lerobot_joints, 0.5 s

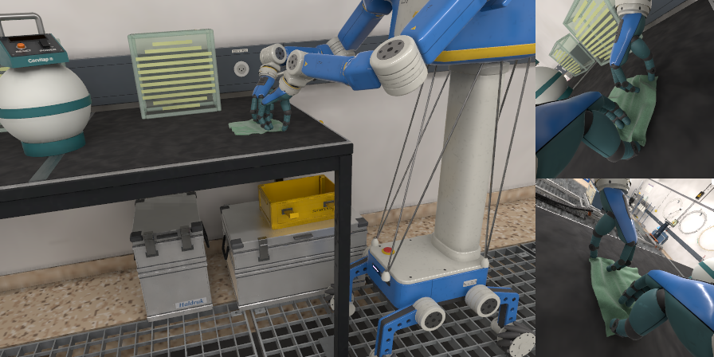R joints 9 45 -17 106 61 -62 -17, 508 -228 845, -4 7 -100, 75 67 2, 33, tips 15 24 124, 21 69 125, 4 76 125. L joints 48 24 -66 95 35 -56 38, 504 -105 845, -5 -8 -100, -73 68 -2, 35, tips 15 -22 124, 21 -71 125, 4 -74 125. Torso joints 659. Base. Camera 818 1095 1172, -21 -90 -37, -97 25 -6
{"right_j1.pos": 9.5, "right_j2.pos": 45.3, "right_j3.pos": -17.3, "right_j4.pos": 105.6, "right_j5.pos": 61.4, "right_j6.pos": -61.8, "right_j7.pos": -17.0, "right_grip.pos": 35, "right_thumb_x.pos": 15.4, "right_thumb_y.pos": 24.4, "right_thumb_z.pos": 123.9, "right_index_x.pos": 20.6, "right_index_y.pos": 69.3, "right_index_z.pos": 125.3, "right_middle_x.pos": 4.1, "right_middle_y.pos": 75.9, "right_middle_z.pos": 125.1, "left_j1.pos": 48.2, "left_j2.pos": 23.9, "left_j3.pos": -66.3, "left_j4.pos": 95.3, "left_j5.pos": 34.8, "left_j6.pos": -55.9, "left_j7.pos": 38.4, "left_grip.pos": 37, "left_thumb_x.pos": 15.2, "left_thumb_y.pos": -22.2, "left_thumb_z.pos": 124.2, "left_index_x.pos": 21.0, "left_index_y.pos": -70.6, "left_index_z.pos": 125.4, "left_middle_x.pos": 4.5, "left_middle_y.pos": -74.1, "left_middle_z.pos": 125.0, "t1.pos": 659.4, "forward.pos": 0.0, "left.pos": 0.0, "turn_left.pos": 0.0}

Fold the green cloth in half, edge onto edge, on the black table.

{"right_j1.pos": 10.4, "right_j2.pos": 46.4, "right_j3.pos": -15.3, "right_j4.pos": 109.1, "right_j5.pos": 59.3, "right_j6.pos": -64.8, "right_j7.pos": -9.0, "right_grip.pos": 48, "right_thumb_x.pos": 15.3, "right_thumb_y.pos": 16.5, "right_thumb_z.pos": 123.9, "right_index_x.pos": 21.2, "right_index_y.pos": 77.0, "right_index_z.pos": 125.3, "right_middle_x.pos": 4.1, "right_middle_y.pos": 77.3, "right_middle_z.pos": 125.4, "left_j1.pos": 49.5, "left_j2.pos": 23.9, "left_j3.pos": -63.8, "left_j4.pos": 98.2, "left_j5.pos": 34.1, "left_j6.pos": -61.8, "left_j7.pos": 42.8, "left_grip.pos": 46, "left_thumb_x.pos": 15.2, "left_thumb_y.pos": -16.9, "left_thumb_z.pos": 124.2, "left_index_x.pos": 21.0, "left_index_y.pos": -76.7, "left_index_z.pos": 125.4, "left_middle_x.pos": 4.5, "left_middle_y.pos": -77.1, "left_middle_z.pos": 125.0, "t1.pos": 659.3, "forward.pos": 0.0, "left.pos": 0.0, "turn_left.pos": 0.0}
